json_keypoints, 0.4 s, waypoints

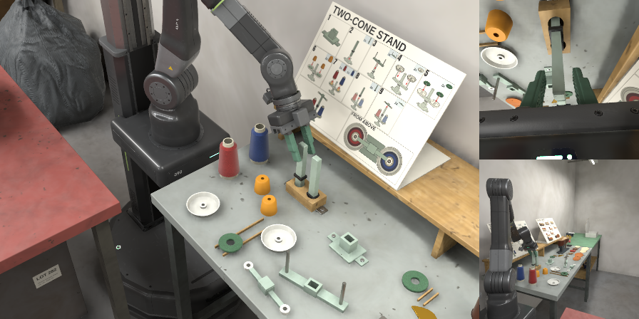R 501 99 938, 50 0 -87, 1 100 0, 36. Base. Camera 1271 -694 1888, -59 46 -66, 61 79 -1
{"arm": {"points": [441.3, 99.2, 1041.6, 501.0, 71.0, 937.6, 501.4, 127.0, 937.7]}, "base": [0.0, 0.0, 0.000]}

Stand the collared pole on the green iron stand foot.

{"arm": {"points": [446.7, 98.9, 1030.3, 506.7, 70.8, 926.4, 507.1, 126.8, 926.6]}, "base": [0.0, 0.1, 0.000]}
